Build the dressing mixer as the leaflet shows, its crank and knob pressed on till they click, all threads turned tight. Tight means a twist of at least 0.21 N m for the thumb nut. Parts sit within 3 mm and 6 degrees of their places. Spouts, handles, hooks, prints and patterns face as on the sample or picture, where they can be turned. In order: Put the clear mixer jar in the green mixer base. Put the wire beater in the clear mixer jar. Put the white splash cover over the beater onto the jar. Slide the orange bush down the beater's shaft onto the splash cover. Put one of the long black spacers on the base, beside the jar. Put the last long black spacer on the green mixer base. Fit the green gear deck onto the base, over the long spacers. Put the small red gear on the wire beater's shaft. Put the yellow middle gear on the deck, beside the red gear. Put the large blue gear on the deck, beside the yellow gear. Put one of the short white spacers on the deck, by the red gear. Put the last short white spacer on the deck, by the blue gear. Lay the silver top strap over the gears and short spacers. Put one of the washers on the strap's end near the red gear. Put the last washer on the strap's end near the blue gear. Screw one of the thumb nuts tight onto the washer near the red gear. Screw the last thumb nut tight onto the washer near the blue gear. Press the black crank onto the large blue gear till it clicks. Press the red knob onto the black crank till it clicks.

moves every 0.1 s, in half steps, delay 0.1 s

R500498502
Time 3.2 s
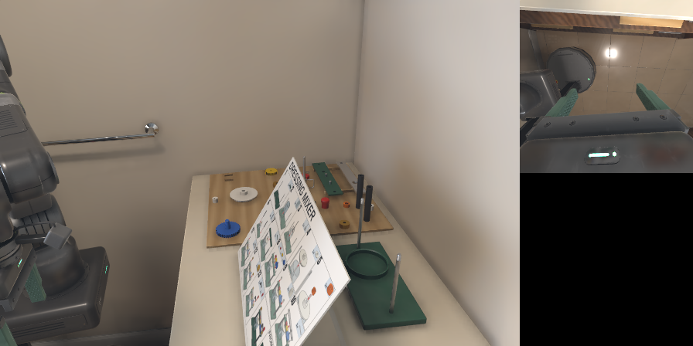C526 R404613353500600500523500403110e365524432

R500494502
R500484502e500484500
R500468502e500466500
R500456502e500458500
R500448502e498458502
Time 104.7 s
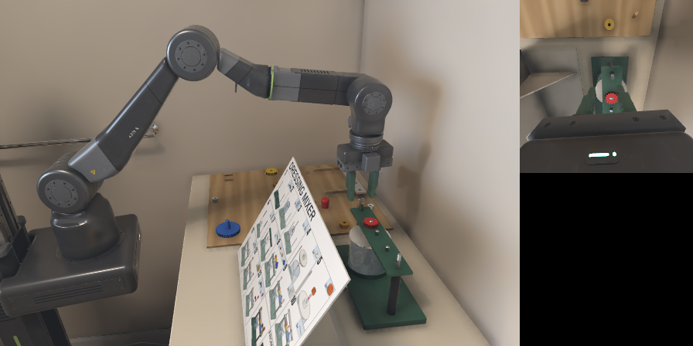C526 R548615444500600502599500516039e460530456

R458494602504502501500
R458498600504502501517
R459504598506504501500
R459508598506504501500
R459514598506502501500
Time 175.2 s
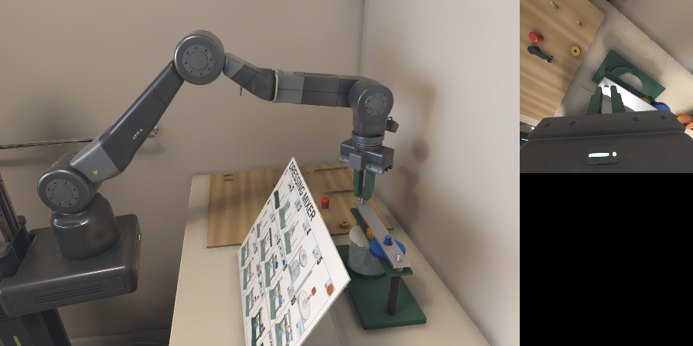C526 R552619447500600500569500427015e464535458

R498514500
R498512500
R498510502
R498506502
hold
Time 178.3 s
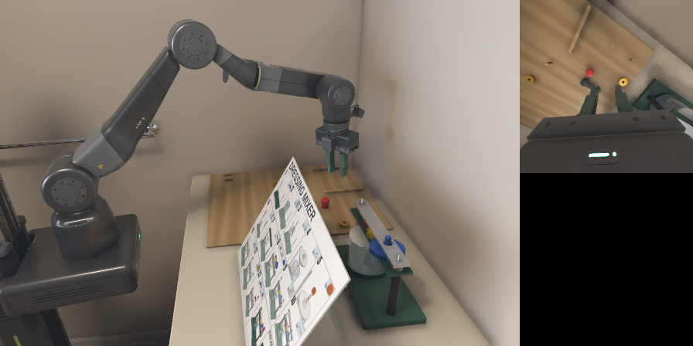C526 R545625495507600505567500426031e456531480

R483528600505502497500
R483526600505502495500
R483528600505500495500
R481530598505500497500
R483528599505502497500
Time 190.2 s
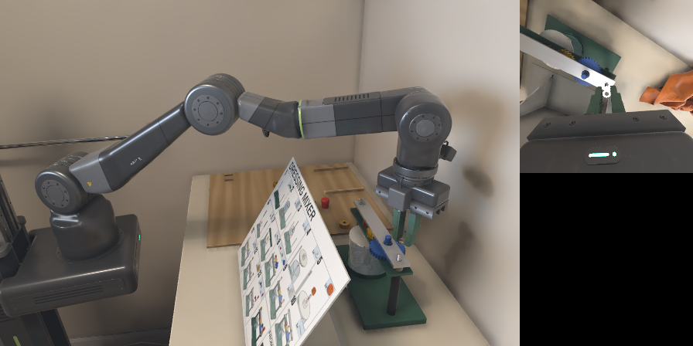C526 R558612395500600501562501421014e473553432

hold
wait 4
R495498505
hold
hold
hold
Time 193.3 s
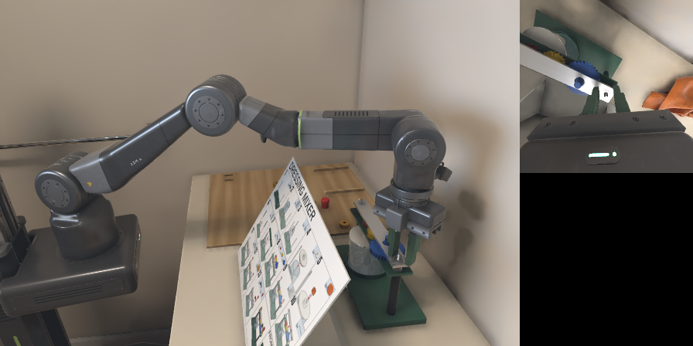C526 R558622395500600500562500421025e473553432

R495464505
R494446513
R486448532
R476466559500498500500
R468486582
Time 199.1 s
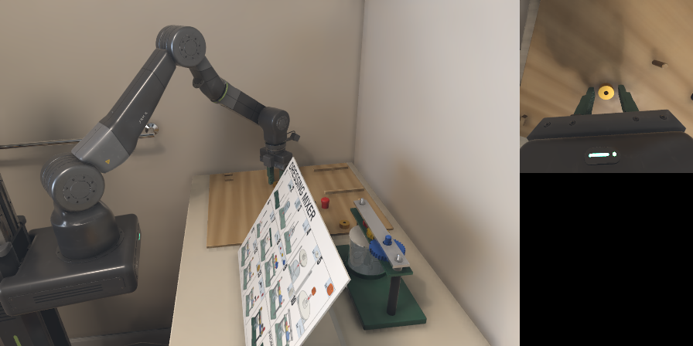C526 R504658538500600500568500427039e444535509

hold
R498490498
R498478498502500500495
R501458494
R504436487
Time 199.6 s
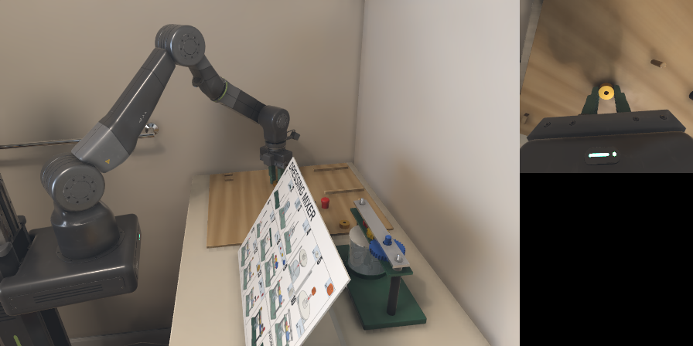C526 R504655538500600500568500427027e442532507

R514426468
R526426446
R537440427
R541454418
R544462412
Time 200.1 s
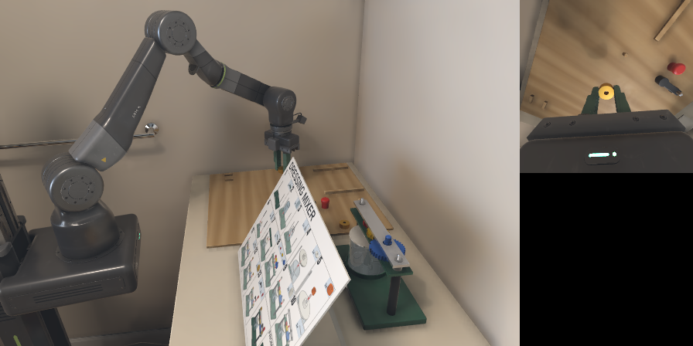C526 R510638527500600501568500427027e441525498

R544464410
R542466410
R542466412
R544464412
R544464412
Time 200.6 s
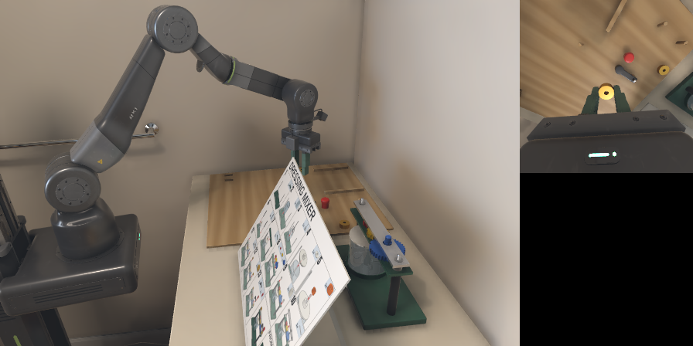C526 R522629503500600501568501427027e445522485

R544464412
R543464414
R543464414
R542466412
R542466412
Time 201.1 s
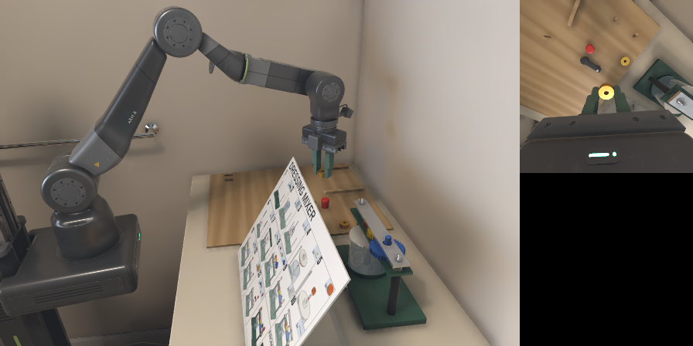C526 R535619479500600501568501427027e450523473

R544464412
R543464414
R541466416
R535470427
R526478442
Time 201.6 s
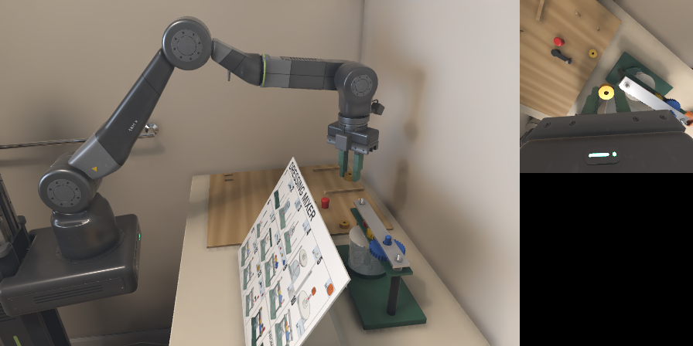C526 R549609453500600501568501427027e459530460

R516492464
R507506483
R501508494
hold
R498500502
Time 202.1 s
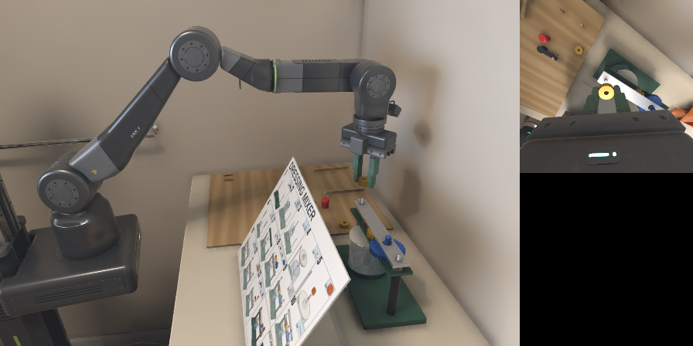C526 R552608446500600500568501427027e462532458

hold
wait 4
R495498503
hold
hold
hold
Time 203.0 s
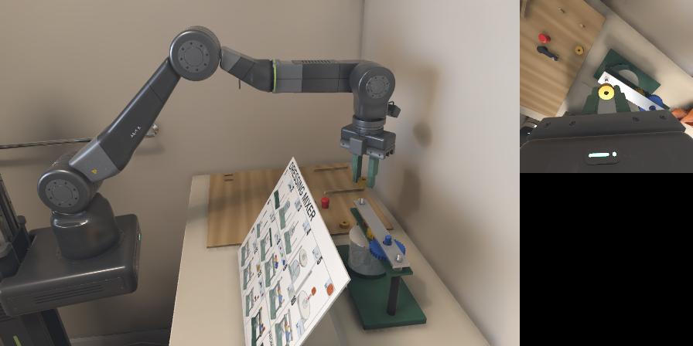C526 R552609446500600500568500427027e461532458

R498506502
R498516502498500500500
R498526500
R498530500
R498528500
R498522502
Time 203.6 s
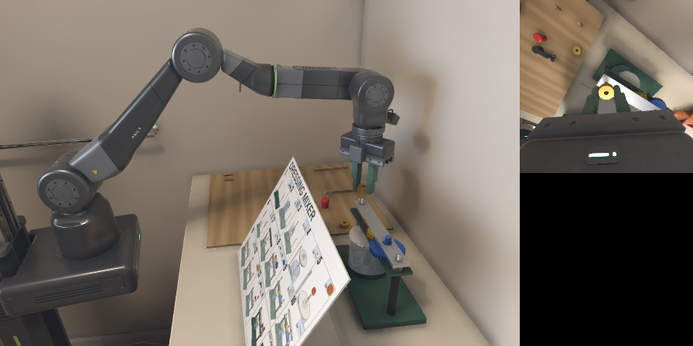C526 R552614446500600500568500427027e462534458

R498516502
R498512500
R498510500
R498510502500506498500
R498506502498544498500
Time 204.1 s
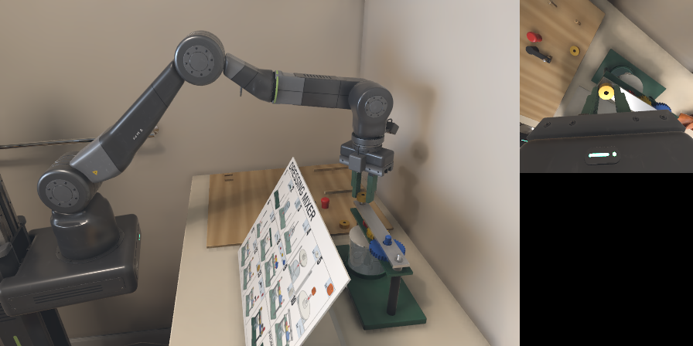C526 R552619446500600500568500427027e464535458

R498500502500584500500
R498500502500602500500
R498500502500606500500
R498500502500606500500
R498500502500604500500
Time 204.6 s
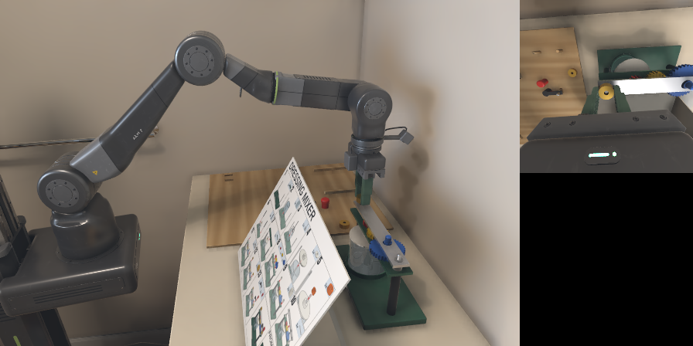C526 R552620446500600499502499400027e464535458

R498500502500604500500
R498500502500606500500
R498500502500606500500
R498500502500606500500
R498500502502606500500
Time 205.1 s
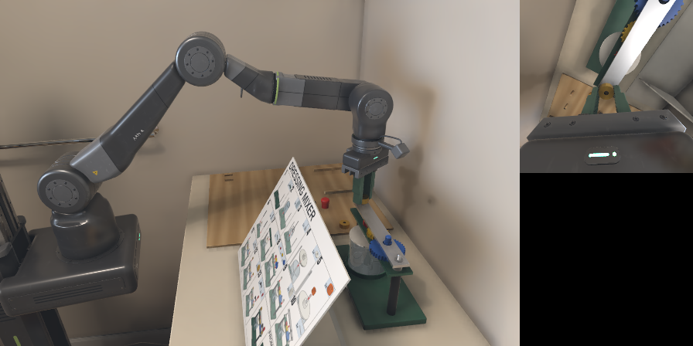C526 R552620446499600500417499445027e464535458

R498500502502606500500
R498500502500604500500
R498500502500604500500
R498500502500606500500
R498500502500606500500
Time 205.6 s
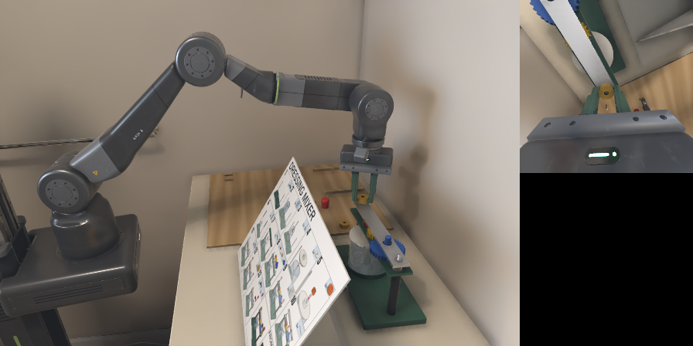C526 R552620447499600501409499541027e464535458

R498500502500606500500
R498500500500598500500
R498500502500560500500
R498500502500520500500
hold
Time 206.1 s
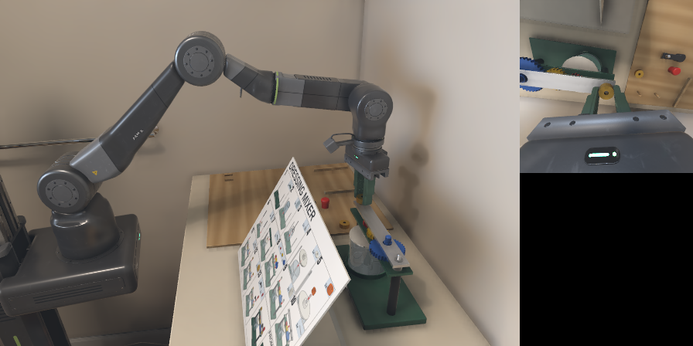C526 R552620446500600501472499596027e464535458

R498500502500500500500
hold
R498500502500498500510
R498500502500494500508
R498500502500484500500
R498500502500448500500
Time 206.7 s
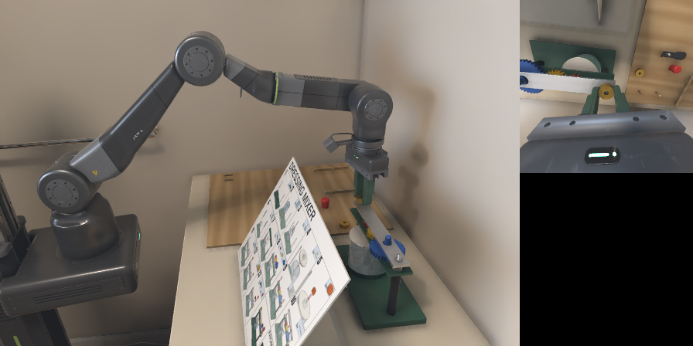C526 R552620446500600501471499596027e464535458

R498498500500410500500
R496494499498394498500
R496496499498392498500
R498498502500392500500
R500498500500392500500
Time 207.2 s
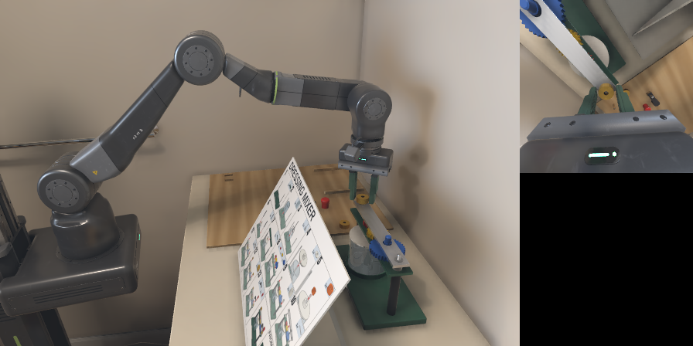C526 R552620446500600500408500539035e463535458

R498498500500394500500
R496498501500394500500
R498498502500392498500
R498498500500392498500
R498498500498392500500
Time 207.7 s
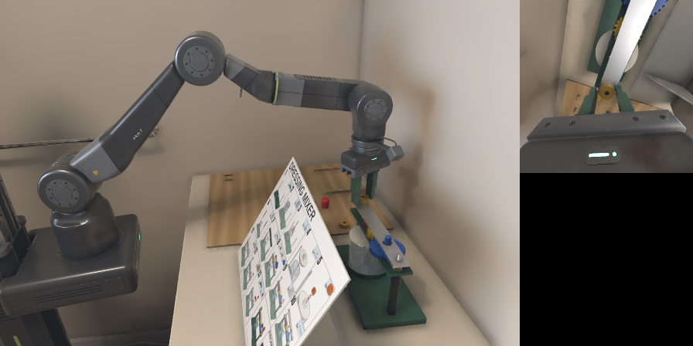C526 R552620446500600501425501433035e464535458

R498498500498392500500
R498498502500392500500
R496498501500394500500
R498498502500394500500
R498498500500392498500
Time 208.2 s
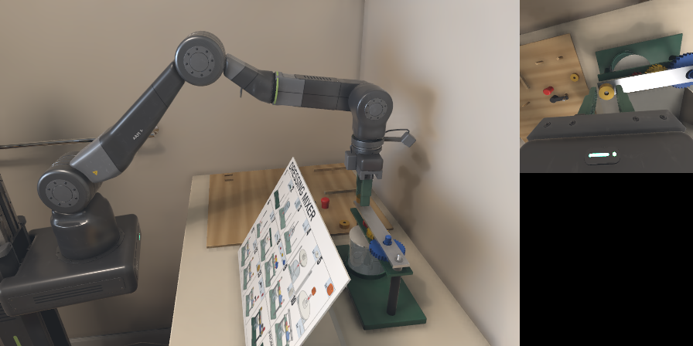C526 R552620446500600500508500400035e464535458

R498500500500392498500
R496498499498392500500
R498498502498392500500
R498498502500392500500
R498498502500392498500
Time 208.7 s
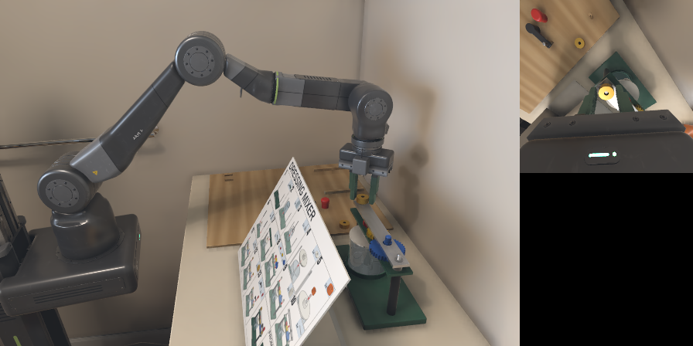C526 R552620447500600500590500456035e464535458

R498498500500394498500
R498498500500394500500
R498498500500392500500
R498498502500392498500
R498498502498392498500
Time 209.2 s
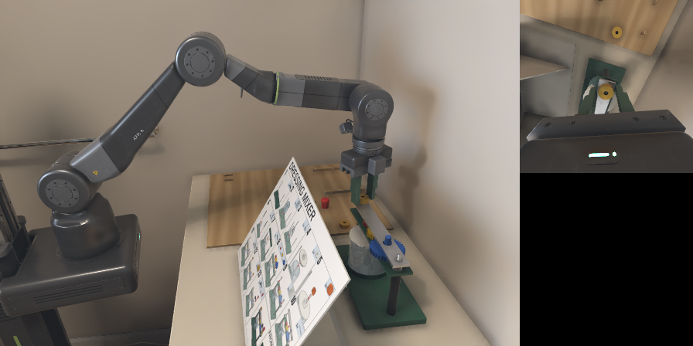C526 R552620446500600501578499562035e464535458

R498498500498392498500
R498498500500400500489
R496498499500434500500
R498500502500478500500
R498498502500538500500
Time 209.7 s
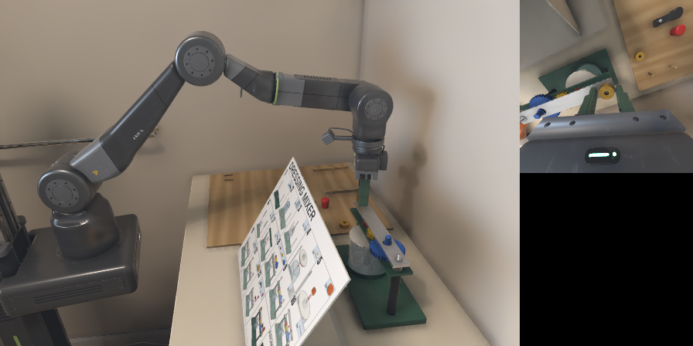C526 R552620446500600500520500598028e464535458

R498498502500586500500
R498498502500606500500
R498498502500608500495
R498498502500608498500
R498498502500610498500
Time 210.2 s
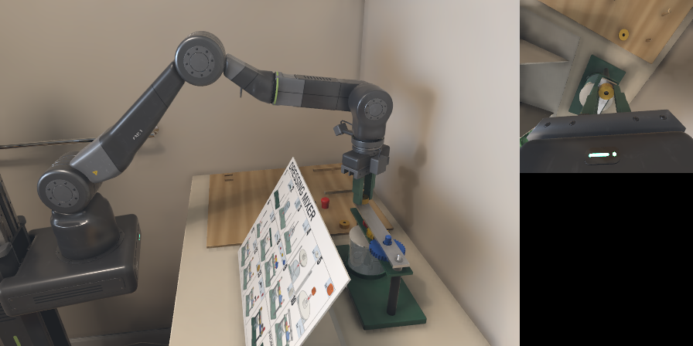C526 R552620446501600500591500542027e464535458

R498498502500610500500
R498498502502610500500
R498498502500610500500
R498498502500608500500
R500498502500608498500
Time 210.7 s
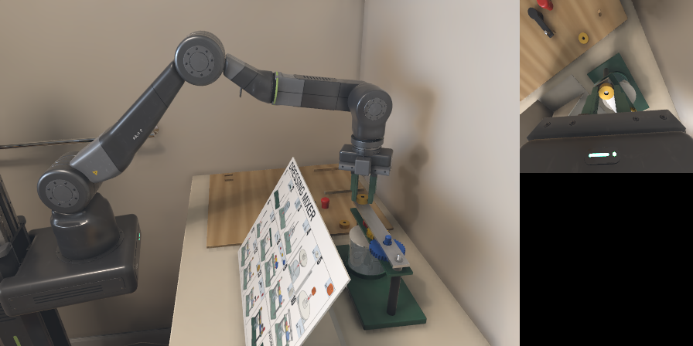C526 R552620446500600499587500451027e464535458

R500498502500610498500
R500498502500610500500
R500498502500610498500
R500498502500608498500
R500498502500608498500
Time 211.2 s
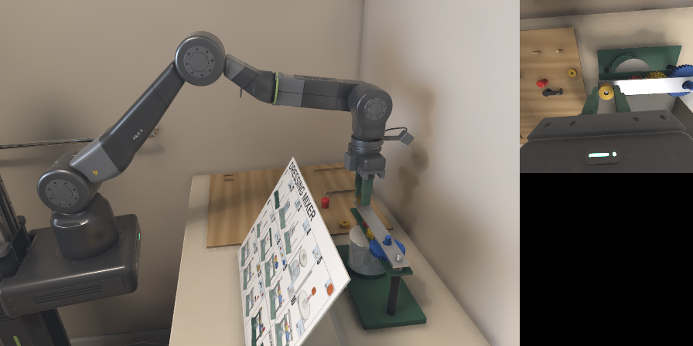C526 R552620446500600499502499400027e464535458

R500498500500610498500
R498498500500610500500
R498498500500610500500
R498498500500610498500
R498498500500608498500
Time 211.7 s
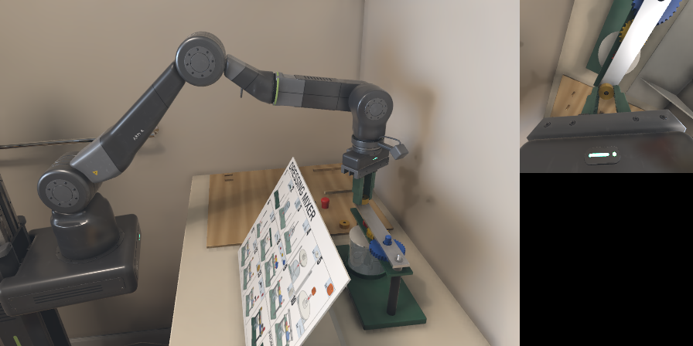C526 R552620446499600500414499448027e464535458

R498498500500608500500
R498498502500610500500
R498498502500610500500
R498498502500610500500
R498498500500610500510
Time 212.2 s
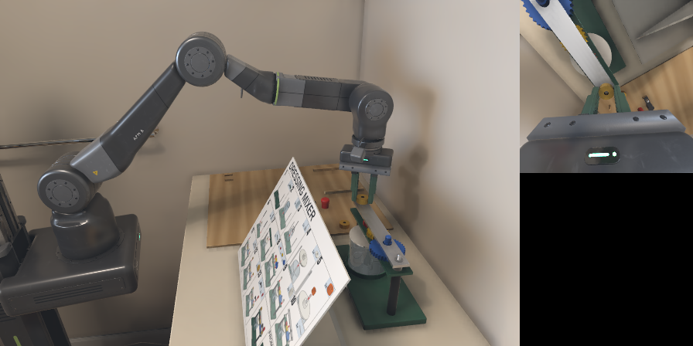C526 R552620446499600500412499548027e464535458

R498498500500608500508
R498498500500600500500
R498498502500564500500
hold
hold
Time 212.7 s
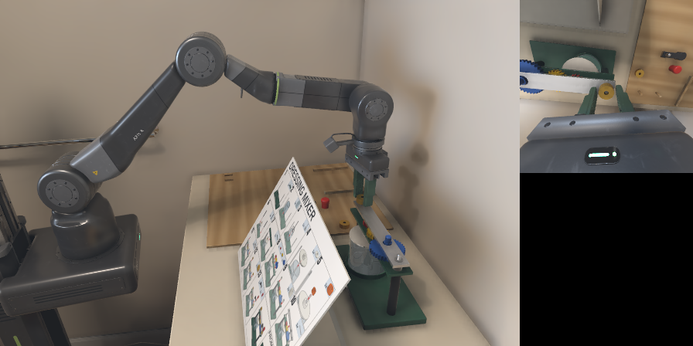C526 R552620446500600500473499596035e464535458

hold
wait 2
R498498500500454498500
R498498500500408498500
R496498499498394500500
R498498502498392500500
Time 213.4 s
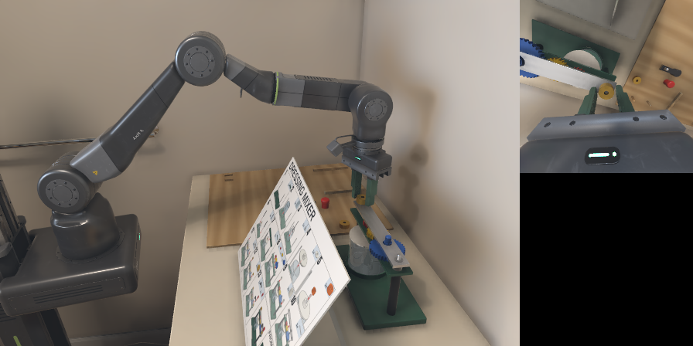C526 R552620446500600501442500582035e464535458

R498498502500392500500
R498498500500392500500
R498498500500392500500
R498498502500392500500
R498498502500392500500
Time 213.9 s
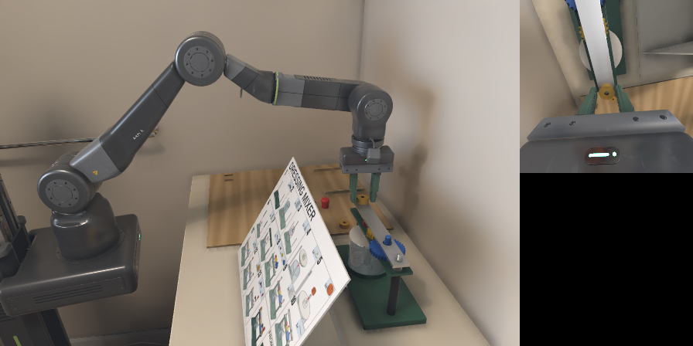C526 R552620446500600500400500492035e464535458

R498498500500392500500
R498498500500392500500
R496500501500390500500
R496498501500390500500
R498498500500392500500
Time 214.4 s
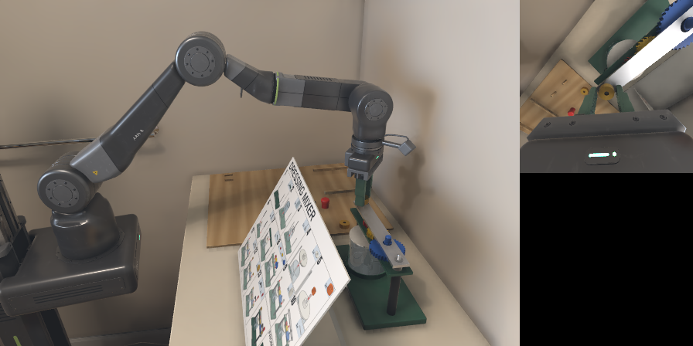C526 R552621446500600500466500406035e464535458

R498498500500392498500
R498498502500392498500
R498498502498392500500
R498498500498392500500
R498498500500392500500
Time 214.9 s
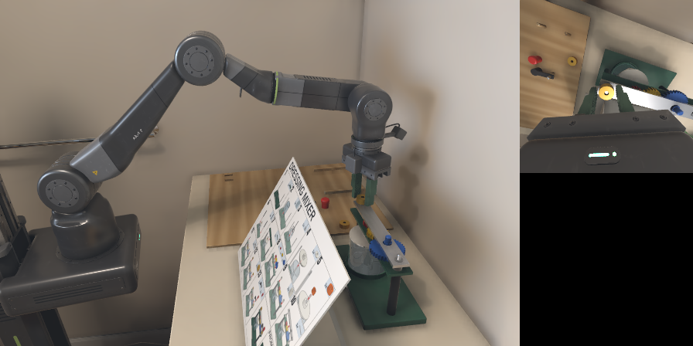C526 R552621447500600500563500422035e464535458

R498498500500392500500
R498498502500392500500
R498498502500392500500
R498498502500392498500
R498500500500392498500
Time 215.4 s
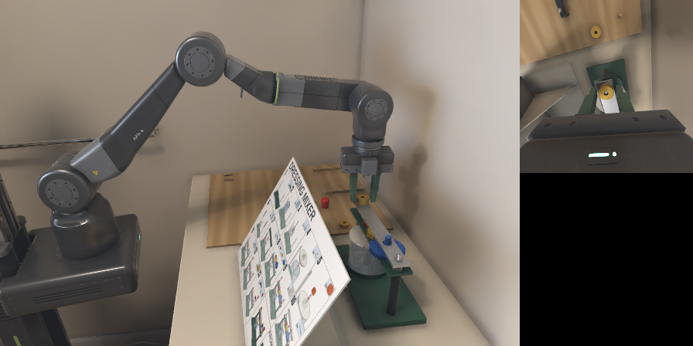C526 R552620446500600500600500504035e464535458

R496498499498390500500
R496498499498390500500
R498498502500392500500
R498498502500400500489
R498498502500434498500
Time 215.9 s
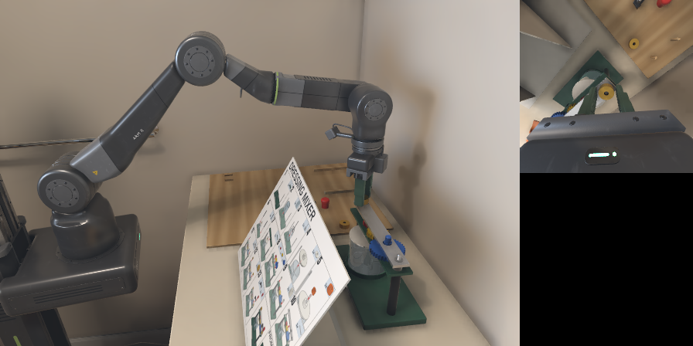C526 R552620446500600500547500588035e464535458

R498498500500478498500
R498498502500536500500
R498498502500586500500
R498498502500606500495
R498498502500608500500
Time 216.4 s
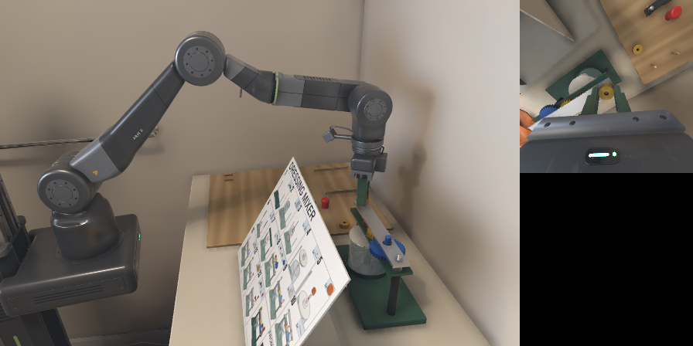C526 R552621446500600500549500587027e464535458

R498498502500608500500
R498498502500608500500
R498498502500608500500
R498498502500608500500
R498498502500610500500
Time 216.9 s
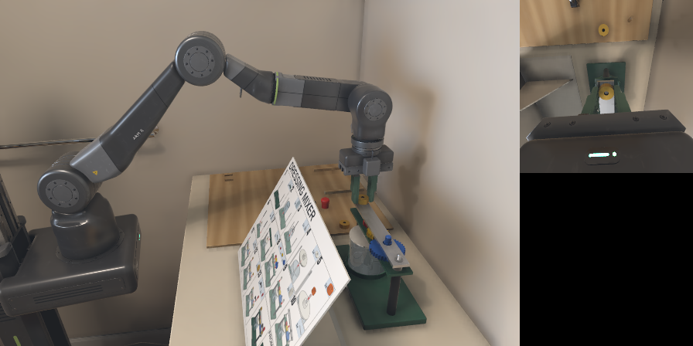C526 R552621446500600500600500492027e464535458

R498498502500610498500
R498498502500608498500
R498498502502608500500
R498498502502608500500
R498498502500608500500
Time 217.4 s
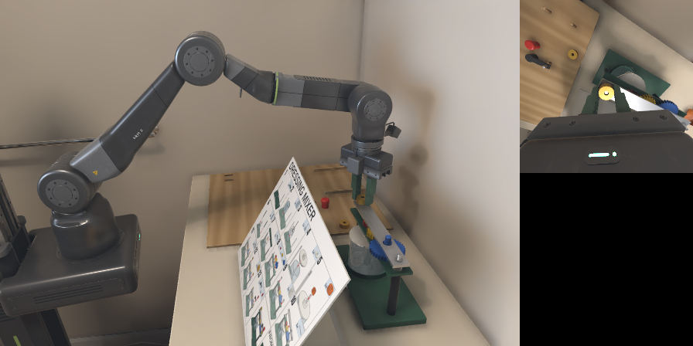C526 R552621446500600500553500415027e464535458

R498498502500608500500
R498498502500608500500
R498498502500610500500
R498498502500610500500
R498498502500608500500
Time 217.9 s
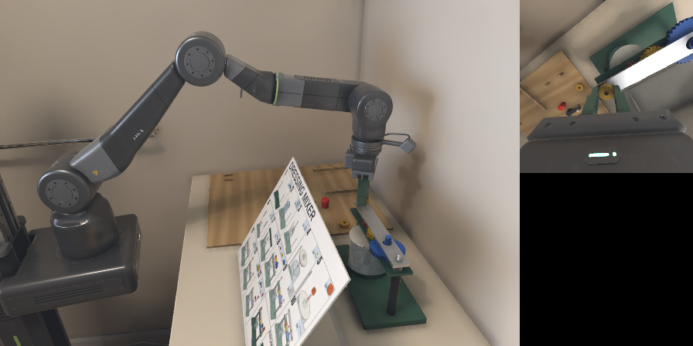C526 R552621446500600500445500417027e464535458

R498498502500608500500
R498498502500608500500
R498498502500608500500
R498498502500608500500
R498498502500608500500
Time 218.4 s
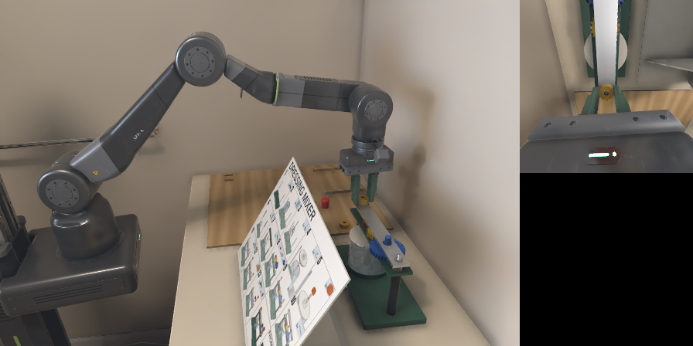C526 R552621446500600500400500504027e464535458

R498498502500610500500
R498498502500610500500
R498498502500608500500
R498498502500602500510
R498498502500566500507
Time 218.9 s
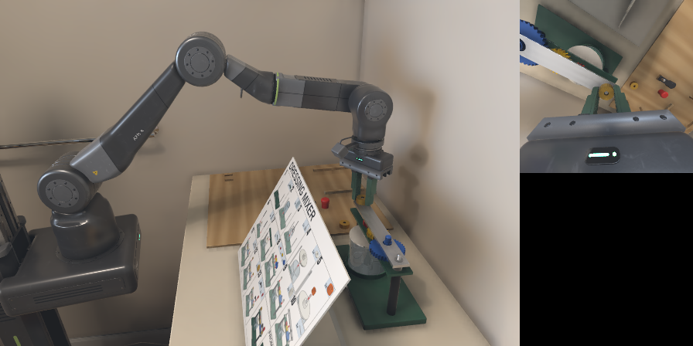C526 R552621446500600500444500583027e464535458

R498498502500528498500
R498498502500510498500
R498498502500502500500
hold
R498498500
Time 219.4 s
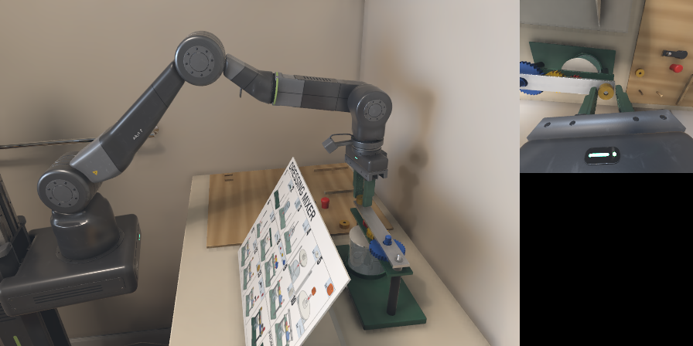C526 R552621447500600500473500596034e464535458

hold
hold
hold
R498498500500454500500
R498498500500408500500
R498498502500394500500
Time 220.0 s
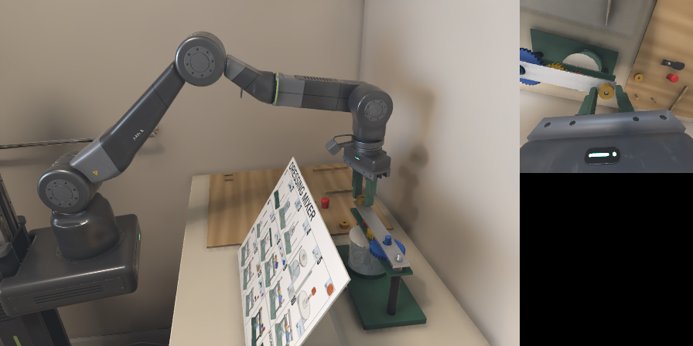C526 R552621446500600500442500582034e464535458

R498498502500392500500
R498498502500392500500
R496498499500392500500
R496498499500392498500
R498498500500392498500
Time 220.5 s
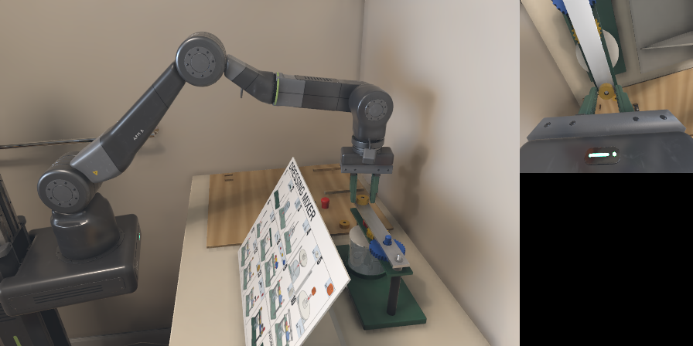C526 R552621446500600500400500503034e464535458

R498498502500392500500
R498500502500392500500
R498498502500390500500
R498498500498390500500
R498498500500392500500
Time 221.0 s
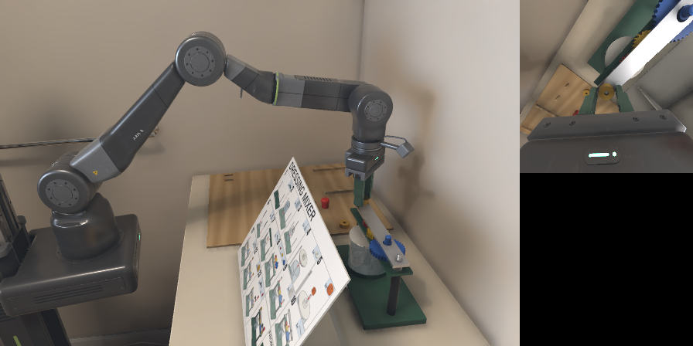C526 R552621446500600500456500410034e464535458

R498498502500392500500
R498498500500392500500
R498498502500392500500
R498498500500392500500
R496498499500392498500
